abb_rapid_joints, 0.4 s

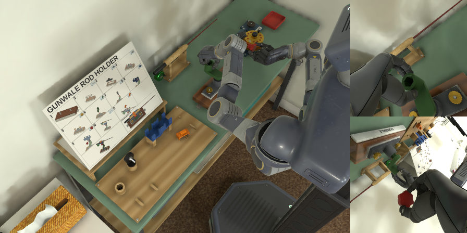R joints 72 -1 -13 100 -98 96 -3, 430 -335 200, 100 0 0, 0 97 -26, 19, tips 15 23 124, 15 69 125, 6 45 63, -10 43 56, -22 42 51. L joints -32 59 -43 43 3 -72 63, 561 -196 129, 2 -2 -100, -100 2 -2, 32, tips 15 -23 124, 24 -70 125, 6 -70 125, -10 -43 56, -22 -41 51. Torso joints 664. Base. Camera 22 683 1252, 35 -42 -83, -77 -64 0
T_ROB_R: MoveAbsJ [71.9,-0.6,-13.4,100.4,-98.3,95.9,-3.1], vmax, fine, tool0;
T_ROB_R: g_MoveTo 18.6;
T_ROB_R: Set_thumb [14.8,23.4,124.1];
T_ROB_R: Set_index [15.1,69.4,125.2];
T_ROB_R: Set_middle [6.4,44.7,62.7];
T_ROB_R: Set_ring [-10.5,43.4,56.2];
T_ROB_R: Set_little [-22.0,41.9,51.0];
T_ROB_L: MoveAbsJ [-31.6,58.6,-43.2,42.8,3.1,-71.9,63.3], vmax, fine, tool0;
T_ROB_L: g_MoveTo 32.1;
T_ROB_L: Set_thumb [14.5,-22.9,124.2];
T_ROB_L: Set_index [23.6,-70.4,125.3];
T_ROB_L: Set_middle [5.8,-69.7,125.0];
T_ROB_L: Set_ring [-10.0,-42.6,55.8];
T_ROB_L: Set_little [-21.7,-41.4,50.7];
Set_torso [664.1];
Set_base [0.0,0.0,0.0];

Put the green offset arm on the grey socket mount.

T_ROB_R: g_MoveTo 3.3;
T_ROB_R: Set_thumb [18.1,52.3,114.1];
T_ROB_R: Set_index [19.0,41.3,115.2];
T_ROB_R: Set_ring [-10.7,43.7,56.1];
T_ROB_R: Set_little [-21.6,41.9,50.9];
T_ROB_L: MoveAbsJ [-32.0,58.2,-43.3,41.5,2.6,-70.5,63.9], vmax, fine, tool0;
T_ROB_L: g_MoveTo 17.2;
T_ROB_L: Set_thumb [17.0,-50.9,115.2];
T_ROB_L: Set_index [21.7,-55.6,121.4];
T_ROB_L: Set_middle [5.6,-57.7,120.9];
T_ROB_L: Set_ring [-10.1,-42.9,55.6];
T_ROB_L: Set_little [-21.3,-41.5,50.6];
